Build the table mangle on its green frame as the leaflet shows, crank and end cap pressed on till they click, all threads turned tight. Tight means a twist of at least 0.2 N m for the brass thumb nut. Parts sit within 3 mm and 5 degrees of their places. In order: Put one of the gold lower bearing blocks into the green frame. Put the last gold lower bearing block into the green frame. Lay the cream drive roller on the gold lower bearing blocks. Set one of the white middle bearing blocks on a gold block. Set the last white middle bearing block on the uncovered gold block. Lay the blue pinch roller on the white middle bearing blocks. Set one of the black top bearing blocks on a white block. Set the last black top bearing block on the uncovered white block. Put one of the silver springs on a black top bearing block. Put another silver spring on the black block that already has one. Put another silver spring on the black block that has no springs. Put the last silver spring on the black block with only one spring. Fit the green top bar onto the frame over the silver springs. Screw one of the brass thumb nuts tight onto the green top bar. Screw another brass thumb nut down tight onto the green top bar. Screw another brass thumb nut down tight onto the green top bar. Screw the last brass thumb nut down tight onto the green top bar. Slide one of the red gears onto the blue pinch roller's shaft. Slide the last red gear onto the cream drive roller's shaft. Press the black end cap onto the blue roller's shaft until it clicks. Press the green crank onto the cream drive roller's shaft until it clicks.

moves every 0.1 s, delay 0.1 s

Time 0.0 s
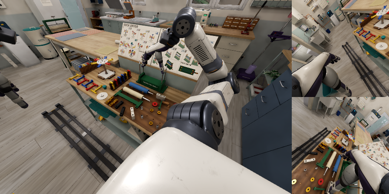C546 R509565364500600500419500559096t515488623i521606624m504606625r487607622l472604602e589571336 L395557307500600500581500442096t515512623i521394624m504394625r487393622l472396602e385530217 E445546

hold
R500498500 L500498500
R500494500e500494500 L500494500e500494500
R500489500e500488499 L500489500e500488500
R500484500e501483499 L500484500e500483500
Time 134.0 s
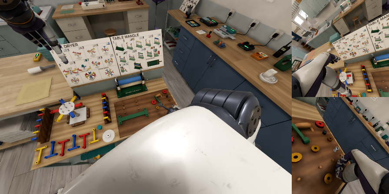C557 R556690331500600500567500574009t515533624i524556625m506558625r490540566l479540559e595613258 L421553335500600500562500421096t515512623i521394624m504394625r487393622l472396602e386527252 E461557

R500482501i499496499m500496498r500500497
R496472507500499500500r500500497l500500498
R489467516500497500500t500507498l500500498e504499516
R481467526500495500500r500500497l500500498e500504527
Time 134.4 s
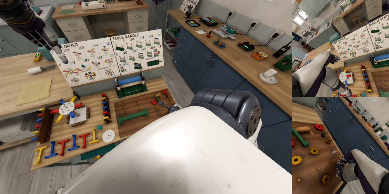C557 R556684332500600500567500574007t516535624i524556626m506558625r490540562l479540556e597611258 L421553336500600500562500421096t515512623i521394624m504394625r487393622l472396602e386527253 E461557

R476471535500494500500r500500497l500501498e493509535
R472473539499493500500e488512539
R472474539499493500500m500496499r500501498l500501498e485512541
R472474540500493500500t499508498l500501498e484510542
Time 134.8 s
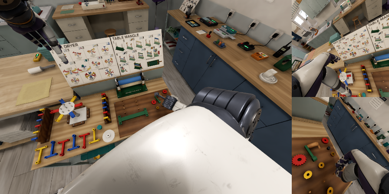C557 R546671346500600500561500580007t515535624i524556626m506558625r490540559l479541553e595615272 L421554335500600500562500421096t515512623i521394624m504394625r487393622l472396602e386527252 E461557

R473474539500493500500m500495498e482507541
R473474538500493500500r499501499e481505541
R472473539500493501500e479503541
R473475539500493501500t500507498m500496499r499501499e478501540
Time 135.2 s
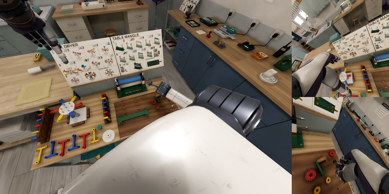C557 R535660363500600500552500585007t515535624i524555626m506558625r490541557l478541551e587618290 L421553336500600500562500421096t515512623i521394624m504394625r487393622l472396602e386527253 E461557

R472474540501493500500e476499540
R472474539501493500500e474497539
R473474538500493500500e473494537
R472474539500493500500e472492536
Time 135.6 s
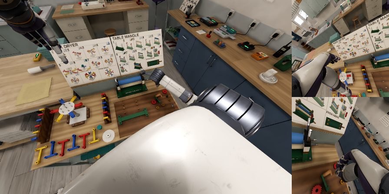C557 R523649379500600500543500590007t515535624i524555626m506558626r490542556l478542551e577618307 L421553335500600500562500421096t515512623i521394624m504394625r487393622l472396602e386527252 E461557

R471475539500493500500e470491535
R468478538500493501500e468490533
R465482537501493501500t500509497i499496498m500495497r500501499
R462486535501493500500m500494497
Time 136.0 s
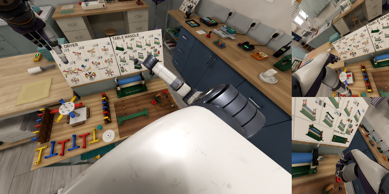C557 R511639396500600499534501594007t515535624i524555626m506558626r490542556l478542551e565614322 L421554335500600500562500421096t515512623i521394624m504394625r487393622l472396602e386527252 E461557

R459490533501493500500t500510497i499495498
R462493527501494501500
R470497519500495501500r500501500
R481499512
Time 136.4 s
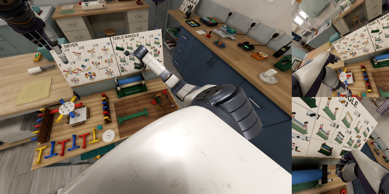C557 R494634411500600500523500597007t515535624i524555625m507558625r490542556l478542551e546608333 L421554335500600500562500421096t515512623i521394624m504394625r487393622l472396602e386527252 E461557

R493500505501499500500
hold
hold
hold
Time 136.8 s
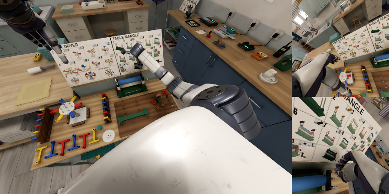C557 R490634413500600500521500598007t515535624i524555625m507558625r490543556l478542551e544608334 L421553335500600500562500421096t515512623i521394624m504394625r487393622l472396602e386527252 E461557

R500504500
R500507501
R500508501
R500507500
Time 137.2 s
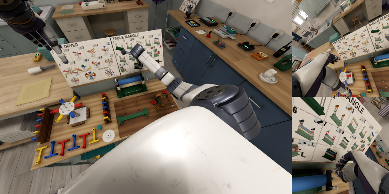C557 R490635413500600500522500598007t515535624i524555625m507558625r490543556l478542551e544608334 L421554335500600500562500421096t515512623i521394624m504394625r487393622l472396602e386527252 E461557

hold
hold
hold
R500517500
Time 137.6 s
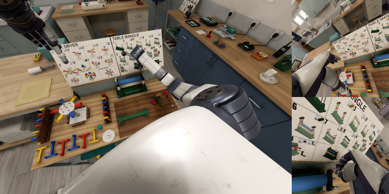C557 R490637413500600500522500598007t515535624i524555625m507558625r490543556l478542551e544609333 L421553335500600500562500421096t515512623i521394624m504394625r487393622l472396602e386527252 E461557

R500533500
R500535500
R500526500
R500515500
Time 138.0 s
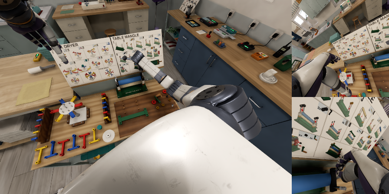C557 R490647413500600500522500598006t514535624i524555625m507557625r490543556l478542551e544611331 L421553335500600500562500421096t515512623i521394624m504394625r487393622l472396602e386527253 E461557

R500507500
R500502500
R500501500
hold
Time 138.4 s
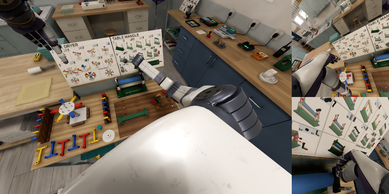C557 R490651413500600500522500598007t514535624i524555625m507557625r490543556l478542551e543612330 L421553335500600500562500421096t515512623i521394624m504394625r487393622l472396602e386527253 E461557

hold
Rt501508498i499497499m499496498
Rt500503499i500499499m500498499
Rt500499500i500501500m500501500
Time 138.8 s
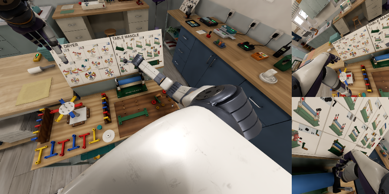C557 R490652413500600500522500598007t515534624i524555625m506557625r490543556l478542551e543612330 L421554335500600500562500421096t515512623i521394624m504394625r487393622l472396602e386527252 E461557

Rt500497500i500503500m501503500
Rt500495500i500505500m500505500
Rt500490500i501513500m500511500r500498503l500499501
Rt500493500i500511500m500509500r500499503l501498505
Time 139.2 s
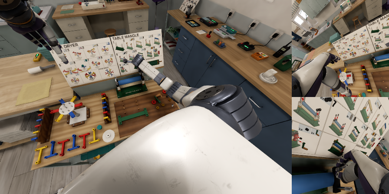C557 R490651413500600500522500598015t514531624i524559625m507561625r490543556l478542551e543612330 L421553335500600500562500421096t515512623i521394624m504394625r487393622l472396602e386527252 E461557

Ri500507500m500505500r500498506l500499504
Rt501500500l500499503
Rl500500502
R500498500r500500502
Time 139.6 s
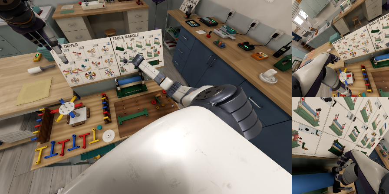C557 R490651413500600500522500598028t515525624i524568625m507568625r490541562l478540556e544612330 L421553335500600500562500421096t515512623i521394624m504394625r487393622l472396602e386527252 E461557

R500486500r500500502l501500502e504495505
R501471500r500500502
R505459499r500500502l500500502
R511454497r500500502l500500502
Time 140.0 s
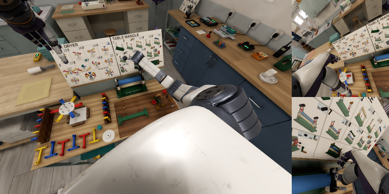C557 R490643413500600500522500598028t515525624i524568625m507568625r490541564l479540558e545610331 L421554335500600500562500421096t515512623i521394624m504394625r487393622l472396602e386527252 E461557

R524457493
R536464488
R545475482
R548486477
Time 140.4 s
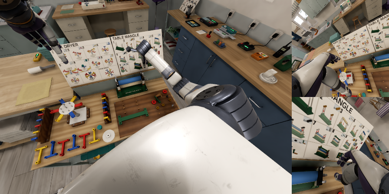C557 R502626409500600501522499598028t515525624i524568625m507568625r490541566l478540559e553607333 L421554335500600500562500421096t515512623i521394624m504394625r487393622l472396602e386527252 E461557

R544505472
R538521468e546506470
R533532467
R531535467499500500500
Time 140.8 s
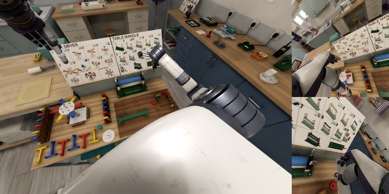C557 R521632395500600501521499598028t515525624i524568625m507568625r490541566l478540559e576610320 L421553335500600500562500421096t515512623i521394624m504394625r487393622l472396602e386527252 E461557

R530536467
R530536466
R530537466
R530537466
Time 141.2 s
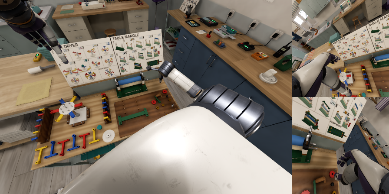C557 R533647381500600500521500598028t515525624i524568625m507568625r490541566l478540559e590612301 L421554335500600500561500421096t515512623i521394624m504394625r487393622l472396602e386527252 E461557

R530535468
R531536467e523493456
R530535467e520491458
R530536467
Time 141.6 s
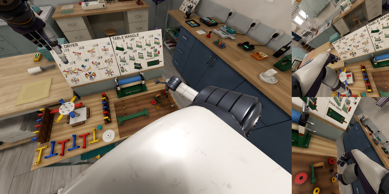C557 R546662367500600500522500598028t515525624i524568625m507568625r490541566l478540559e599609282 L421554335500600500562500421096t515512623i521394624m504394625r487393622l472396602e386527252 E461557

R529535468
R529534469
R524528474
R517520481
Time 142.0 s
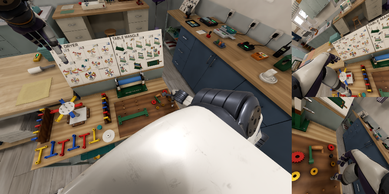C557 R558676354500600500522500598028t515525624i524568625m507568625r490541566l478540559e603606266 L421554336500600500562500421096t515512623i521394624m504394625r487393622l472396602e386527253 E461557

R508510490
hold
R500501500
hold
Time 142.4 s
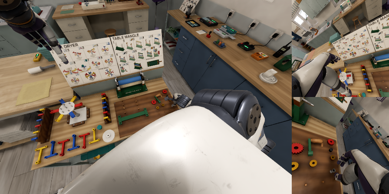C557 R560678351500600500522500598028t515525624i524568625m507568625r490541566l478540559e603606263 L421554335500600500562500421096t515512623i521394624m504394625r487393622l472396602e386527252 E461557

R500501500
R500508501e499502503
R499516501e496505503
R499520501
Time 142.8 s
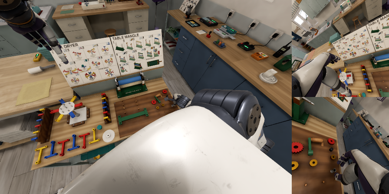C557 R560682352500600500522500598028t515525624i524568625m507568625r490541566l478540559e602607264 L421553336500600500562500421096t515512623i521394624m504394625r487393622l472396602e386527253 E461557

R499521500
R500519500
R500515500
R500509500
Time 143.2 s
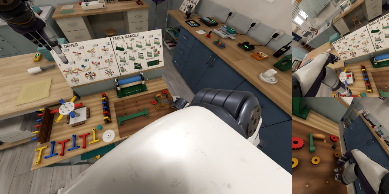C557 R560690352500600500522500598028t515525624i524568625m507568625r490541566l478540559e599610264 L421554335500600500562500421096t515512623i521394624m504394625r487393622l472396602e386527252 E461557

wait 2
R500500500
Rt500505500i500496500m500495500
hold
Rt500505500i500496500
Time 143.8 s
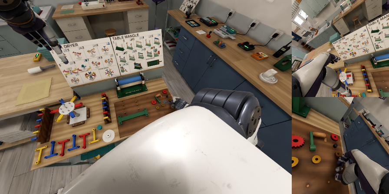C557 R560691352500600500522500598024t515527624i524566625m507566625r490541566l478540559e598611264 L421554335500600500562500421096t515512623i521394624m504394625r487393622l472396602e386527252 E461557

Rt500504500i500496500m500495500
Rt500504500i500496500m500495500
Rt500504500i500496500
Rt500504500i500496500m500495500
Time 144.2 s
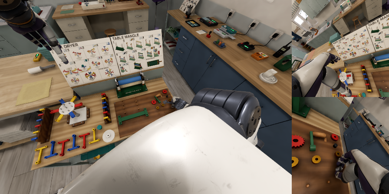C557 R560691352500600500522500598014t515532624i524562625m507561625r490541566l478540559e598611264 L421554335500600500562500421096t515512623i521394624m504394625r487393622l472396602e386527252 E461557

Rt500504500i500496500m500495500
Rt499499500i500496500m499500500
Ri500495500
Ri500495500m500501499
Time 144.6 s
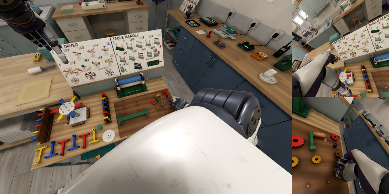C557 R560691352500600500522500598010t515533625i524557625m506558626r490541566l478540559e598611264 L421554335500600500562500421096t515512623i521394624m504394625r487393622l472396602e386527252 E461557

hold
Rt501507498i499499499m500497499
Rt501510498m500496499r500500497l501500498
R500498500t501508498m500497499
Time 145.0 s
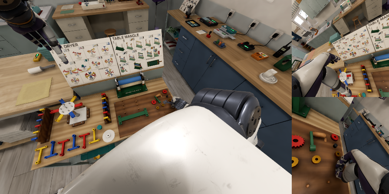C557 R560691352500600500522500598009t515532625i524554626m506559625r490541566l478540559e598611264 L421554335500600500562500421096t515512623i521394624m504394625r487393622l472396602e386527252 E461557

R499487501t501507498i499498499m500497499r500500497l501500497
R498475503t501507498i499496498m500496498r500500497
R490466508500501500500l500500498e507494510
R482464514500503500500r500500497l500500498e501501518
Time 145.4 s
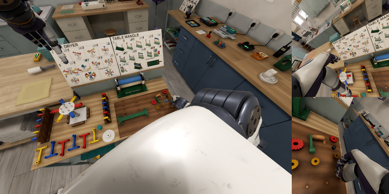C557 R559685352500600500522500598007t515535624i524556625m506559625r490541563l479540557e600609264 L421554335500600500562500421096t515512623i521394624m504394625r487393622l472396602e386527252 E461557

R473464523500504500500t500508498i499496499m499495498r500500497l500500498
R468465527500504500500l501501498
R465466529500504500500r500501497l500501498
R465467529500504500500t501509497l500501498e476515541
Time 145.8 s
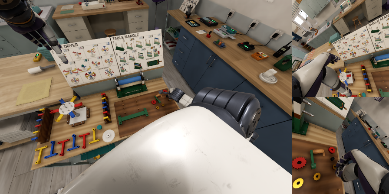C557 R547668362500600500527500596007t515535624i524556625m506558625r490541559l479540554e595614278 L421553335500600500562500421096t515512623i521394624m504394625r487393622l472396602e386527252 E461557

R465467529500504500500l500501498e473513543
R465466529500504500500t501510497i499495498m500495498r500501498e469511544
R465467528499504500500t500510497l500501499e466510544
R465467528499504500500m500494498e463507544
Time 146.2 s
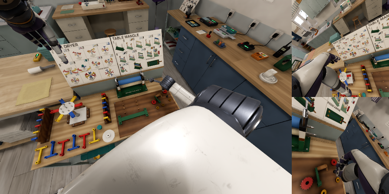C557 R533654374500600500533500594006t515535624i524556625m506558625r490542557l479541552e583619296 L421553336500600500562500421096t515512623i521394624m504394625r487393622l472396602e386527253 E461557

R465468528500504500500r499501499e461503542
R464468529500504500500
R462472528500504500500
R459476528501505500500
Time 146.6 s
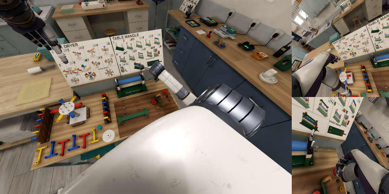C557 R520642385500600500538500592006t515535624i524555625m506558625r490543556l478542551e570620309 L421553335500600500562500421096t515512623i521394624m504394625r487393622l472396602e386527252 E461557

R455483527501505500500
R454488525500504500500
R462493519500503500500
R473497513
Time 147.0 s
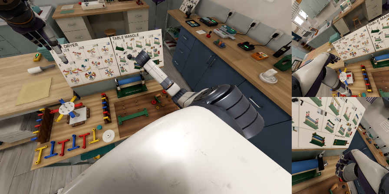C557 R501635397500600500544500590006t515535624i524555625m506558625r490543556l478542551e549617323 L421553335500600500562500421096t515512623i521394624m504394625r487393622l472396602e386527252 E461557

R486499506501501500500
hold
hold
hold
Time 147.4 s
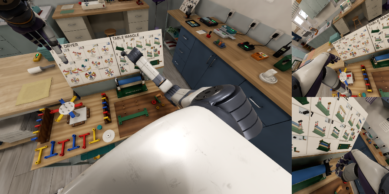C557 R494634400500600500546500589006t515535624i524555625m506558625r490543556l478542551e541615326 L421553335500600500562500421096t515512623i521394624m504394625r487393622l472396602e386527252 E461557

R500504500
R499508500499500500500
R499509500
R500507500
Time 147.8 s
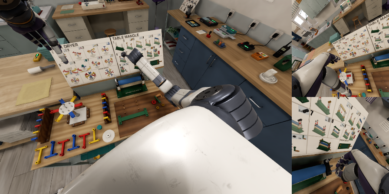C557 R494636400500600499546500589006t515535624i524555625m506558625r490543556l478542551e541616326 L421553335500600500562500421096t515512623i521394624m504394625r487393622l472396602e386527252 E461557

hold
hold
R500500500
Rt500510497m500493497
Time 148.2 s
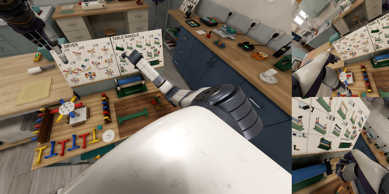C557 R494637400500600499546500589006t515535624i524555625m506558625r490543556l478542551e541616325 L421553335500600500562500421096t515512623i521394624m504394625r487393622l472396602e386527252 E461557

R500503500
R500518500e504502497
R500532500
R501533500
R500524499
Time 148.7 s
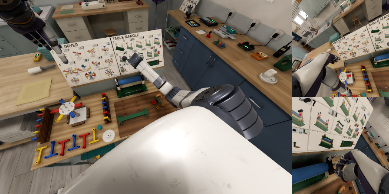C557 R494646400500600499546501589006t515535624i524555625m506557625r490543556l478542551e542618323 L421553335500600500562500421096t515512623i521394624m504394625r487393622l472396602e386527252 E461557

R500514499
R500508499
hold
hold
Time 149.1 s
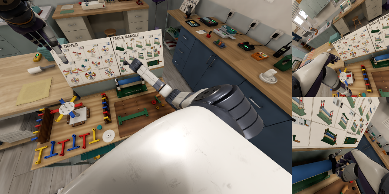C557 R494651400500600499546500589006t515535624i524555625m506557625r490543556l478542551e543619322 L421554335500600500562500421096t515512623i521394624m504394625r487393622l472396602e386527252 E461557

hold
Rt500505498i500498499m500497498
Rt500501500i500500501m500499500
Rt500498500i500502500m500502500
Rt500496500i500504500m500504500
Rt500490500i500512500m500511500r500499502l500499501
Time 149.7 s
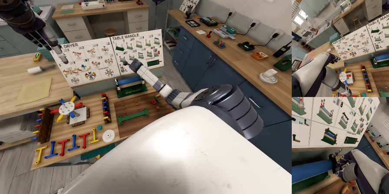C557 R494652400500600499546500589009t515534624i524557625m506559626r490543556l478542551e543619322 L421554335500600500562500421096t515512623i521394624m504394625r487393622l472396602e386527252 E461557

Ri500513500m500511500r501497503l501498505
Rt500494500i500509500m500507500r500498506l500499503
Rt500499500i500502500m500501500r500499504l501499506
Rr500500503l500499504
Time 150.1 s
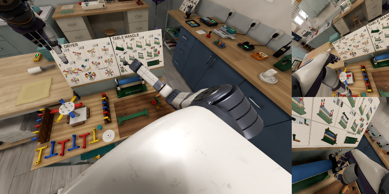C557 R494652400500600499546500589030t515525624i524569625m506569625r490540560l478540555e543619322 L421554335500600500562500421096t515512623i521394624m504394625r487393622l472396602e386527252 E461557

Rr500500502
R500493500r500500502
R500481500r500500502l501500501
R501468500r500500502l501500501
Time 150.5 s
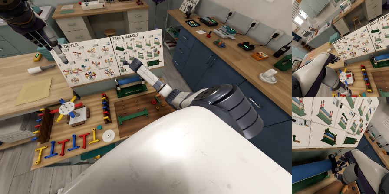C557 R494648400500600500546500589028t515525624i524568625m506568625r490540563l478539559e542618322 L421554335500600500562500421096t515512623i521394624m504394625r487393622l472396602e386527252 E461557

R502459498500499500500r500500502
R506454493500497500500r500500502
R512453485500493500500e516493508
R512466475499489500500e523498501
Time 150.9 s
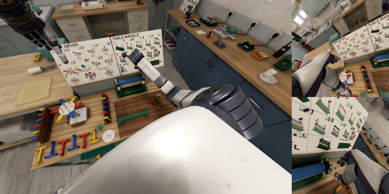C557 R496632398500600500543500590028t515525624i524568625m506568625r490540565l479539559e543616325 L421554335500600500562500421096t515512623i521394624m504394625r487393622l472396602e386527252 E461557

R507486464499486500500e524505490
R498508459499486500500e521512480
R490524459500488500500e517515475
R485533462500489500500e514515474
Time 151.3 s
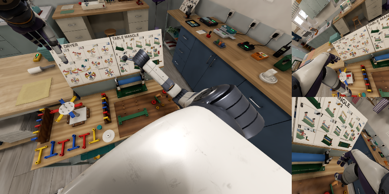C557 R497628383500600500525500597028t515525624i524568625m506568625r490540566l479539559e552618322 L421553336500600500561500421096t515512623i521394624m504394625r487393622l472396602e385527253 E461557

R484536463499489500500e512513473
R485536463499489500500e512511474
R486536462500489500500
R486536462500489500500
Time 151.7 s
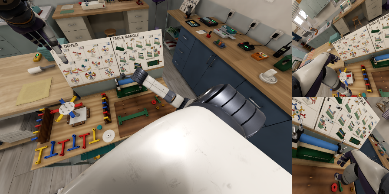C557 R491643367500600500510500600028t515525624i524568625m506568625r490540566l479539559e558623310 L421554335500600500562500421096t515512623i521394624m504394625r487393622l472396602e386527252 E461557

R485535463500490500500
R485536463499490500500
R485535463500489501500
R485535463500489501500
